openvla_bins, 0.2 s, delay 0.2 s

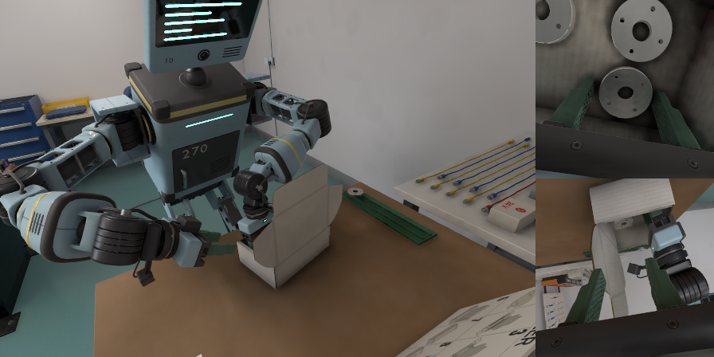R -97 136 599, 65 20 73, -68 -29 68, 46. L -1 208 812, 21 92 34, -72 38 -58, 66. Base. Camera 575, -9 -88 -46

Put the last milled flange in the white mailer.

128 128 128 128 128 128 107 137 88 119 127 128 128 186 128 128 128
